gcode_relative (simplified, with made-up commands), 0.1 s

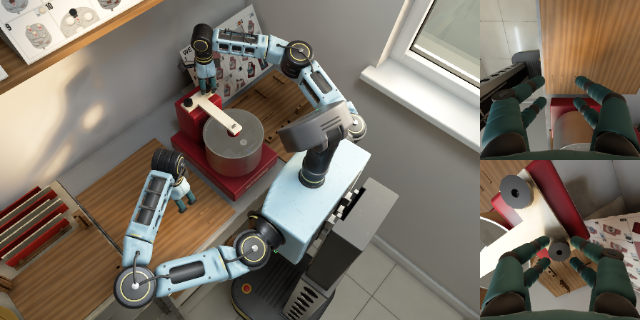R 589 -180 281, 0 0 -100, 79 -61 0, 29, tips 19 -22 131, 19 23 130, -19 23 131, -19 -23 131. L 358 210 269, 0 0 -100, 100 -9 0, 43, tips 19 30 131, 19 -29 131, -19 -29 131, -19 29 131. Base. Camera -91 482 1311, 32 -41 -85, -78 -63 1

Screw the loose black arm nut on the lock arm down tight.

T1 G91 G1 X0.2 Y0.2 Z-0.3 A0.0 B0.0 C12.3 S28.8
T2 G91 G1 X0.0 Y0.0 Z0.0 A0.0 B0.0 C0.0 S42.4
